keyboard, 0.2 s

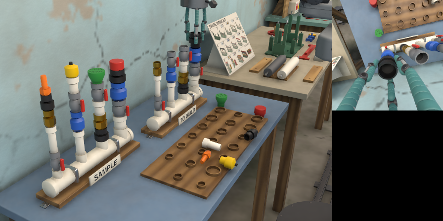R 129 431 1641, 0 100 0, -1 0 -100, 56. Base. Camera 1504, 0 43 90, 100 0 0

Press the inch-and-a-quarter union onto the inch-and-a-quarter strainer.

> d1 f8 x9
